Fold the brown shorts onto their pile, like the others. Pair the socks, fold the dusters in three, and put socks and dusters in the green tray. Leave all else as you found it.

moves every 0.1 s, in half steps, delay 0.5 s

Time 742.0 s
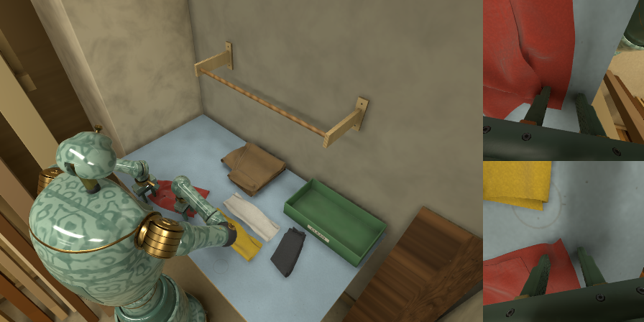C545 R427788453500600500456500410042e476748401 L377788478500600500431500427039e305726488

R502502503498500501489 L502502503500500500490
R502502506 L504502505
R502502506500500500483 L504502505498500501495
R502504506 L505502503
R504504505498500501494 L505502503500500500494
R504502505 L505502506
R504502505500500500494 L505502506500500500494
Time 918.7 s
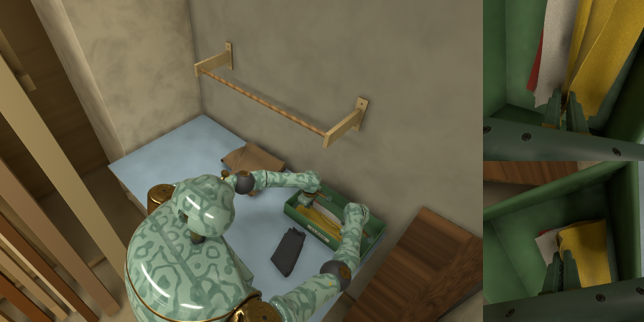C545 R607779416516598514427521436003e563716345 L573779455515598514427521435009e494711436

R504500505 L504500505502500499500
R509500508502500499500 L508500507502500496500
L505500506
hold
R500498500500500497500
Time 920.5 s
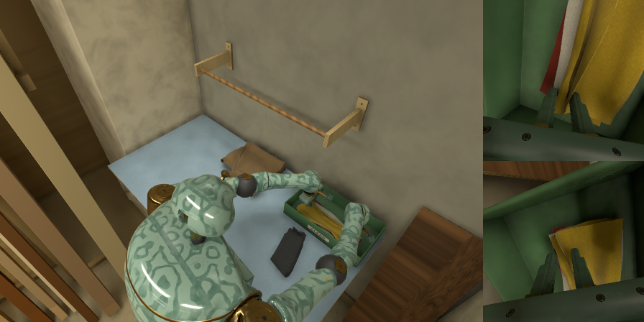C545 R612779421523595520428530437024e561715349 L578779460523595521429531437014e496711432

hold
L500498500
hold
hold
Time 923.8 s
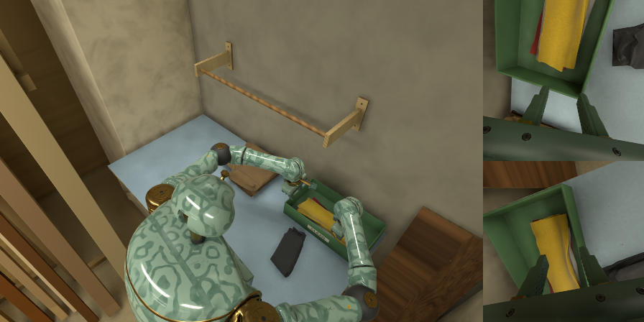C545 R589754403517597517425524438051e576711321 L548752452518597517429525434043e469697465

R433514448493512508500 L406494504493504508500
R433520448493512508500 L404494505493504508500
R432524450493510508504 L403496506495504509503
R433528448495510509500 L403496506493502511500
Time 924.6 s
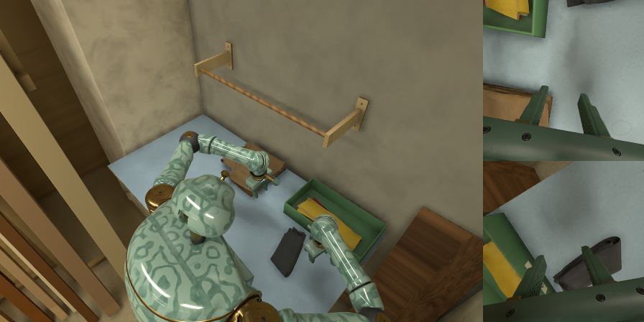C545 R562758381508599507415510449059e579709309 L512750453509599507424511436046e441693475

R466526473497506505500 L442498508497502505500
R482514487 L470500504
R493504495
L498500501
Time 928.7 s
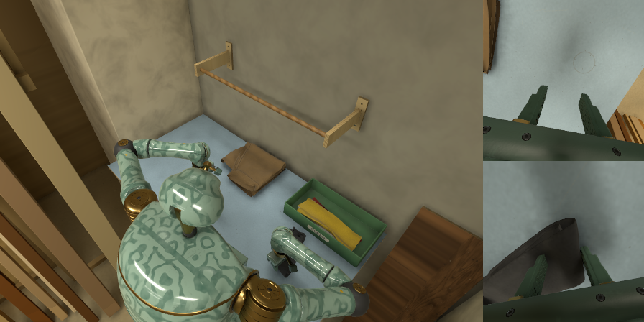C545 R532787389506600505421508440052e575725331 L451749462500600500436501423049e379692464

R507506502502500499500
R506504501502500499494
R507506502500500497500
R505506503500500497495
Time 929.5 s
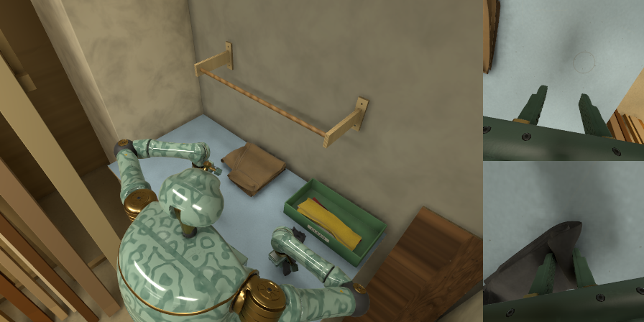C545 R534787391510599508421512440026e575725331 L451749462500600500436501423049e379692464

hold
hold
hold
hold
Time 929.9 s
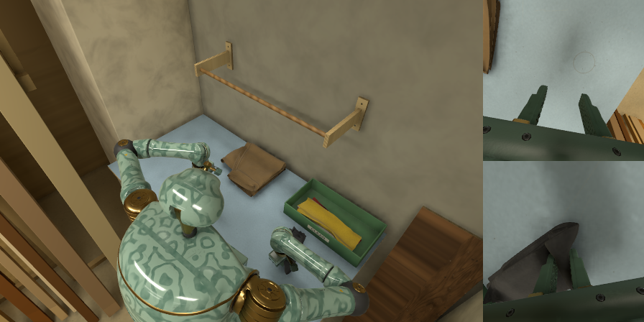C545 R535787392513599510422517440019e575725332 L451749462500600500436501423049e379692464

R504506502499500498491
R508506504499500498491
R507506502500502500494
R503506500500502500494
R502506499498500501494
R502506499498500501495
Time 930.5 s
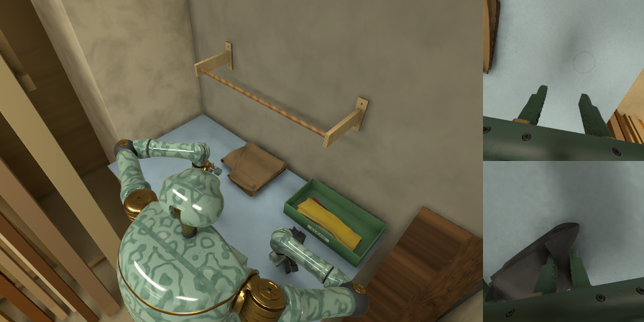C545 R535787392514598511422518440019e575726331 L451749462500600500436501423049e379692464

R500506497498500501495
hold
hold
R500496500
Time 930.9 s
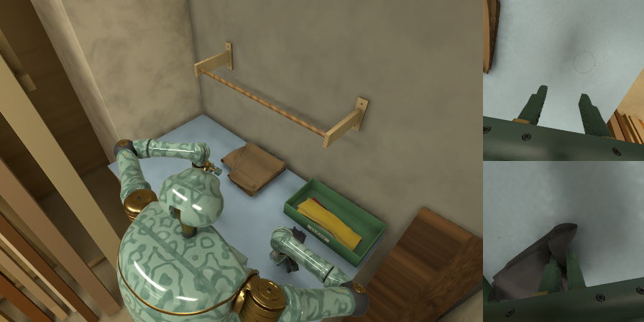C545 R536787393515598511422519441010e575725331 L451749462500600500436501423049e379692464

R500486500494500502500
R500474503492500503500
R502464506492500503500
R502460506491500505500
R505460506490500503500
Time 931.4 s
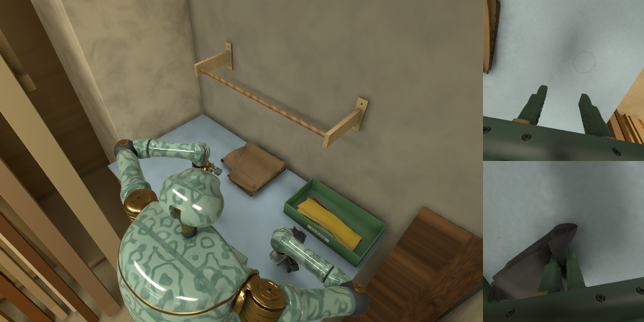C545 R536787393514598511422518440010e575725331 L451749462500600500436501423049e379692464

R507460509491498502500
R507460512493498501500
R507462512491498502500
R508464514490496500500
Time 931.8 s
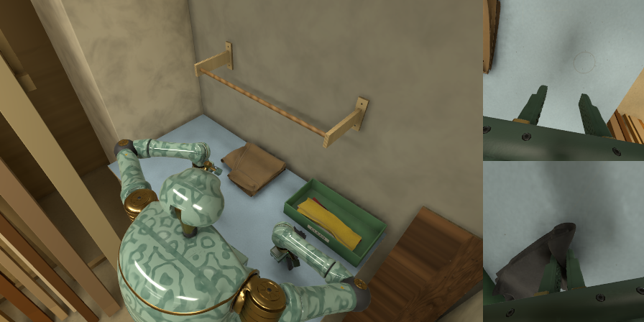C545 R536782393513599507422514440010e576722334 L451749462500600500436501423049e379692464

R511464514492496499500
R511464517492498499500
R511466517492498499500
R512468518492496499500
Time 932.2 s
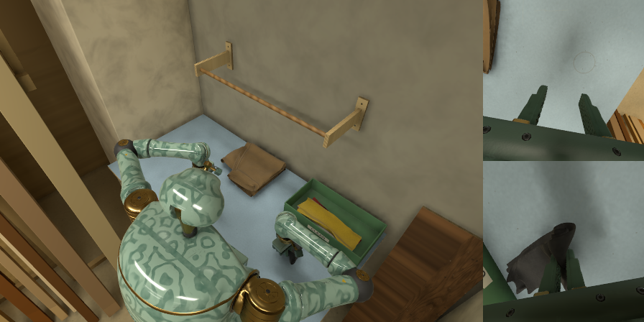C545 R538773396511599500422509438010e578714340 L451749462500600500436501423049e379692464

R515470519492496499500
R516470520492496499500
R514476517494496499500e494488518
R510484513494496499500
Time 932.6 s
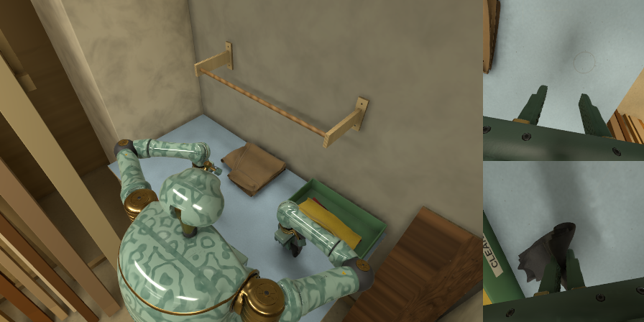C545 R540766399511599493423504436010e577707345 L451749462500600500436501423049e379692464

R503492508
R501496502
hold
hold
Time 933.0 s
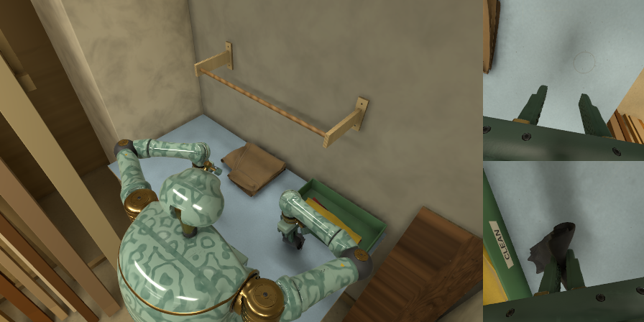C545 R543759403513598487425501433009e576702350 L451749462500600500436501423049e379692464

hold
hold
hold
hold
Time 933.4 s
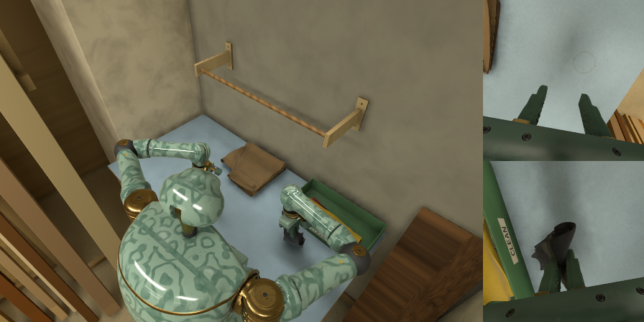C545 R544758405513598486426500432009e576702351 L451749462500600500436501423049e379692464

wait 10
R504480502499496498500
R512460506498490497500
R521444507495484494500
R526434507492480493500
R529432508491478492500
R531440506494478492500
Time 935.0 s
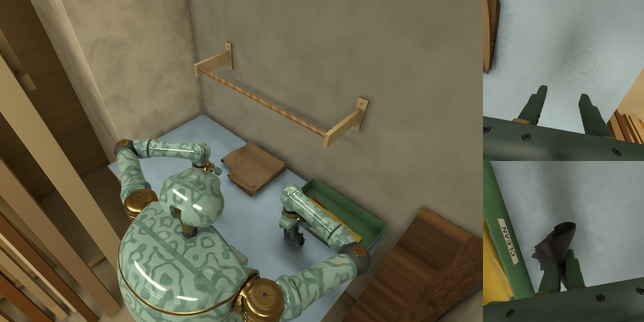C545 R544758405513598486426500432009e576702351 L451749462500600500436501423049e379692464

R532448505495474494500
R534452504496470495500
R535454503498468494500
R536458500498468494500
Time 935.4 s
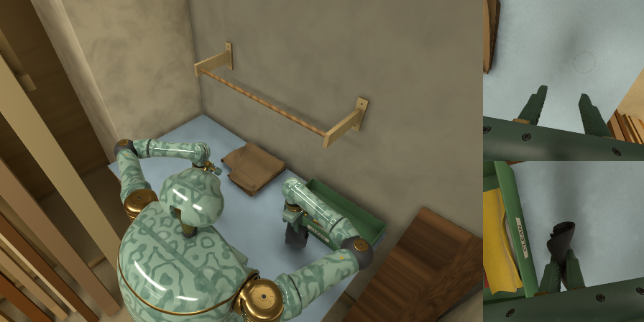C545 R548747406518597484434500425009e576693352 L451749462500600500436501423049e379692464

R537460498499466496500e508484478
R538466500499466496500e510486474
R538472500499468496500e508490478
R540478502499468496500e510502477
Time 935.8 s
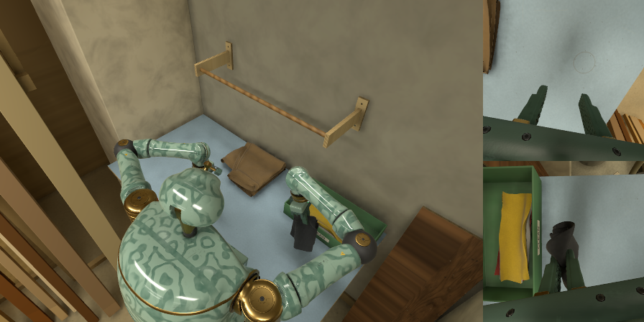C545 R555735407526595485449500414009e576685352 L451749462500600500436500423049e379692464

R541484506499468496500
R542492508499468496500
R543494509500468497500
R543496509500466497500
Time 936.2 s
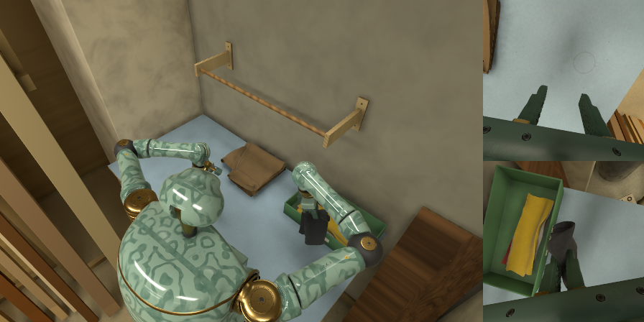C545 R563727408532594491471500404009e577682348 L451749462500600500436501423049e379692464

R544496511500466497500
R547496514500466497500
R547498517500468497500
R546498519502468496500e497550500
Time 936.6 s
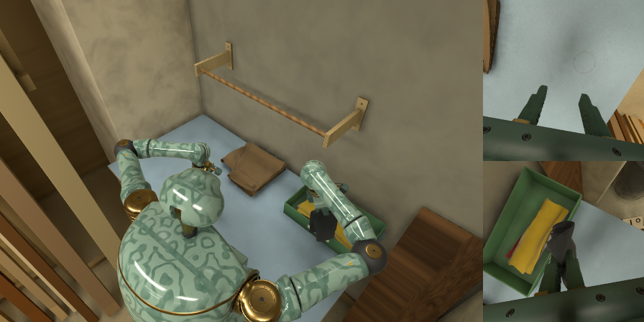C545 R572724409536593498494500400009e579684344 L451749462500600500436501423049e378692464

R544498523502466496500e493550508
R544498526500466497500e490544513
R542500533500468497500
R541502542502472496500
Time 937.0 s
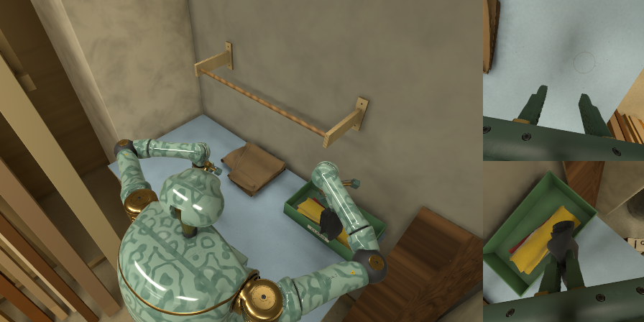C545 R581723412536593507519500402009e581693341 L451749462500600500436501423049e378692464

R544510549503474495500
R546516555503476495500
R546522558505476493500
R542524559505478493500e476514540
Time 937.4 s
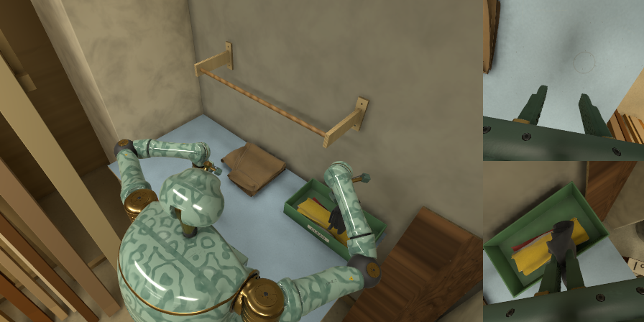C545 R592723418534592517544500410009e579704344 L451749462500600500436501423049e378692464

R530528553503482495500e477508539
R514530550503488498500
R497534554503492498500
R481536556502494499500
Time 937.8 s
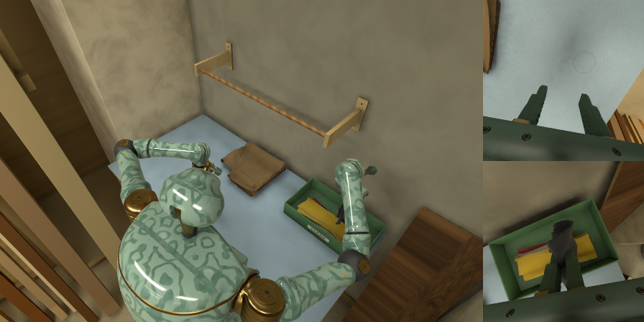C545 R602725429533591524559500419009e574708352 L451749462500600500436501423049e379692464

R473534550502494499500
R475524536
R484514518
R494502505
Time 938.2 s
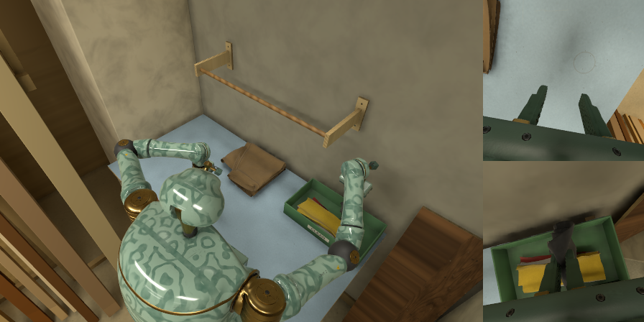C545 R608731439532590529567500426009e570709358 L451749462500600500436501423049e379692464

hold
R498498501500498500500
hold
hold
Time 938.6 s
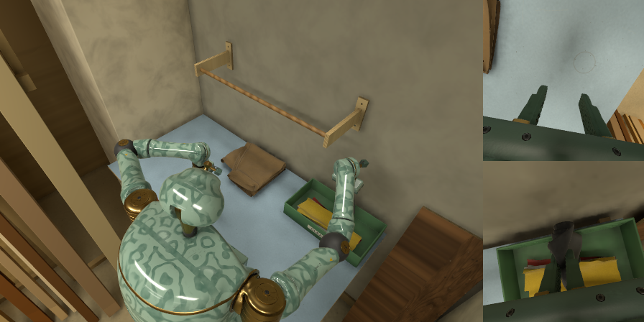C545 R603739449531590530570500428009e565709365 L451749462500600500436500423049e379692464

R499498498
hold
hold
hold
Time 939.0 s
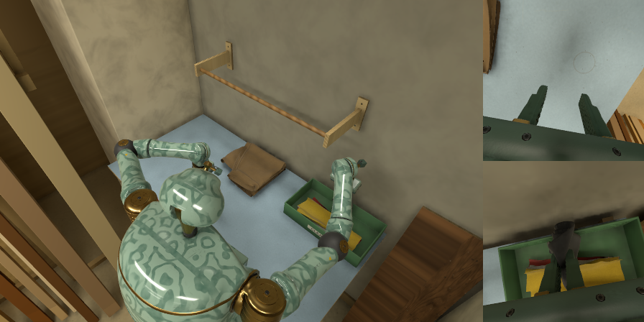C545 R603739449531590531570500428009e565709365 L451749462500600500436501423049e379692464

hold
hold
hold
hold
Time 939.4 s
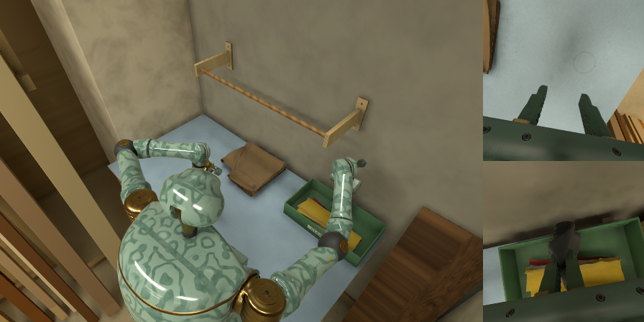C545 R603739449531590531570500429009e565709365 L451749462500600500436500423049e379692464

hold
hold
R497498502
R492500506
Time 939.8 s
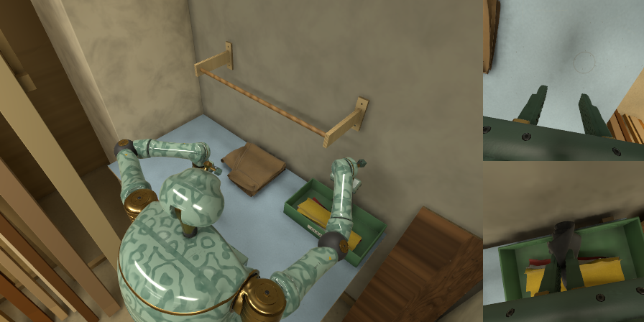C545 R603739449531590531570500429009e565709365 L451749462500600500436500423049e379692464

R489500512
R487502516
R485502517
R484502515
R489500512
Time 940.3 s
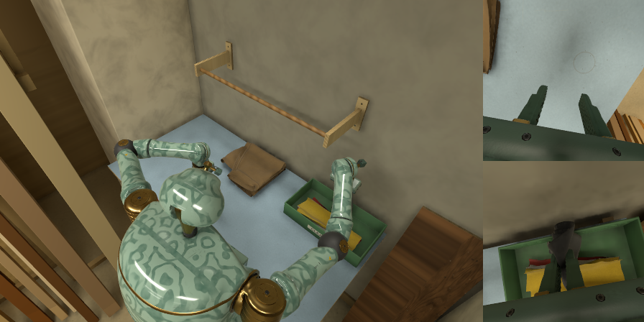C545 R603739449531590531570500428009e565709366 L451749462500600500436501423049e379692464

R493500508
R495498504
hold
hold
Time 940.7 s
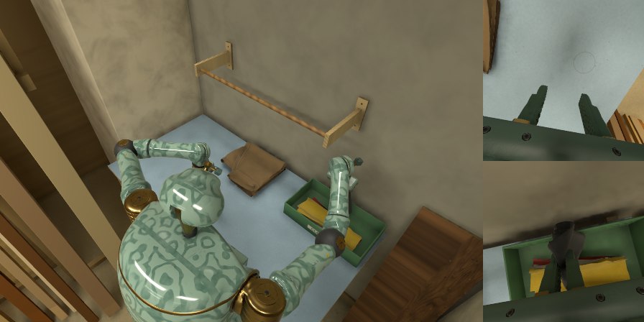C545 R600740453531590531570500428009e563708368 L451749462500600500436501423049e379692464

hold
hold
hold
hold
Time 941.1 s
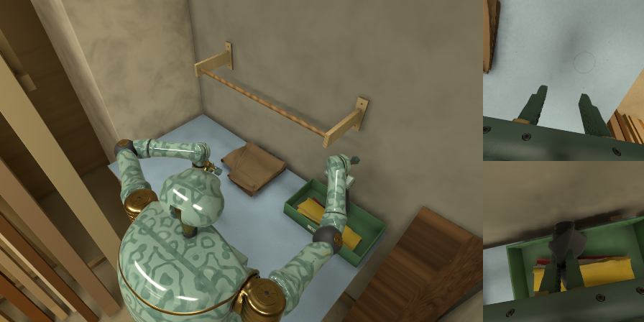C545 R598740455531590531570500428009e561708370 L451749462500600500436500423049e379692464

R502508496
R507520492
R511530488498500501500
R513534484
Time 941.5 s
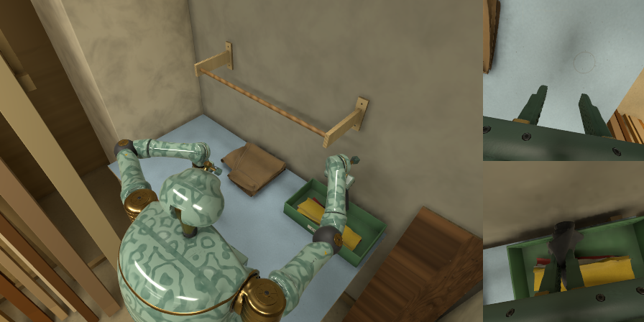C545 R598740455531590531570500429009e561708370 L451749462500600500436501423049e379692464

R515536480498498501500
R517534479498498501500
R520534477
R521532478498500501500
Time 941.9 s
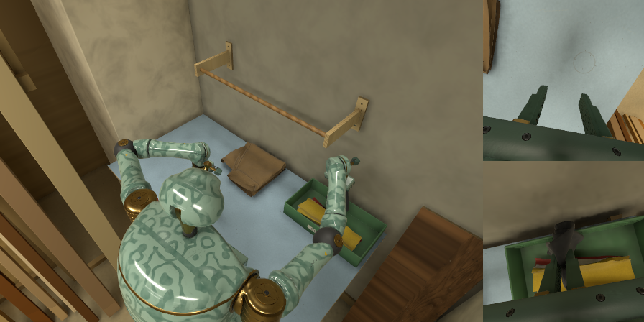C545 R599743454531590531570500428009e562710369 L451749462500600500436501423049e379692464

R523530477
R521532475498500501500
R521532475
R520532477
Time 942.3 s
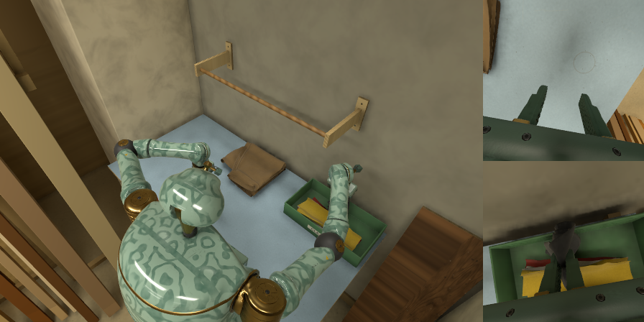C545 R602750450530591529570500429009e563713366 L451749462500600500436501423049e379692464

R518532478498498501500
R520532477
R520532477
R520532477498500501500
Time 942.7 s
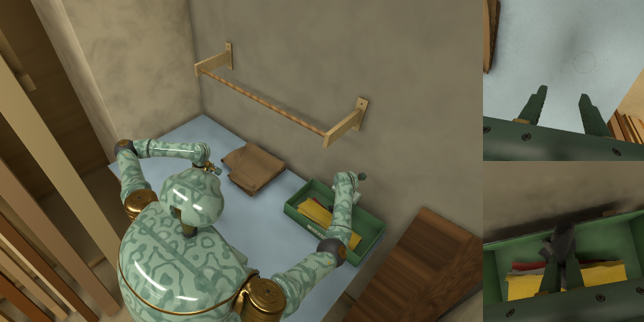C545 R607757446529591528570500428009e565716363 L451749462500600500436501423049e378692464

R520530477
R520532477
R521532475498500501500
R520532477
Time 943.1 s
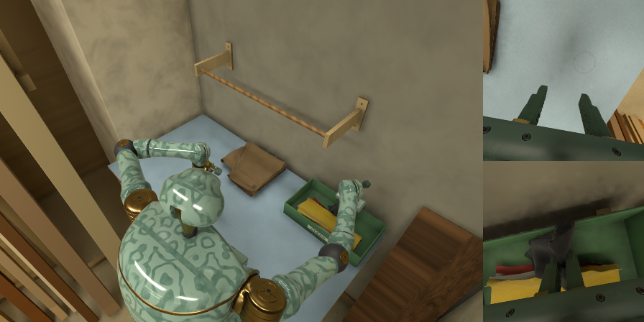C545 R612765440528592528570500429009e566719359 L451749462500600500436501423049e378692464

R520532477
R517530476
R512524480
R509518485
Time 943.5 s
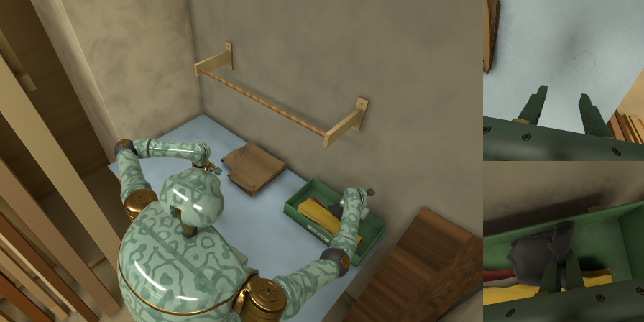C545 R616771436528592527570500428009e566721357 L451749462500600500436501423049e378692464

R507510492
hold
hold
R499498498
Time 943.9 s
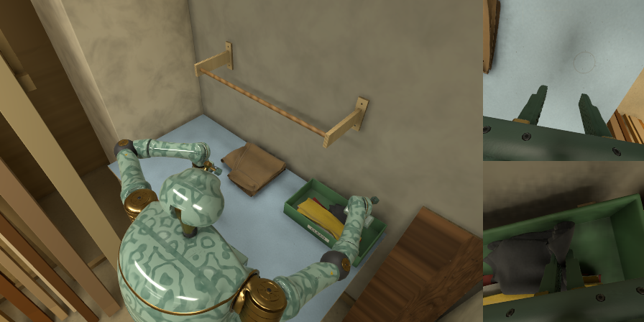C545 R621779431527592526570500428009e567723355 L451749462500600500436501423049e378692464

hold
hold
hold
hold
